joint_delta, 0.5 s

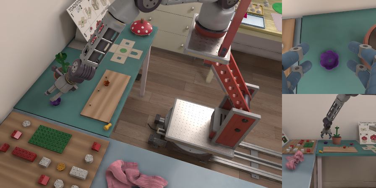R joints -46 77 66 97 -28 33, 776 501 95, 67 3 -74, -3 -100 -7, 65, tips 18 -41 147, 18 40 147, -18 41 147, -18 -40 147. Torso joints 601. Camera 236 1087 938, 13 -64 -76, -95 -29 8

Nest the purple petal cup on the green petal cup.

R485568398563429428499t500500500i500500500m500500500r500500500
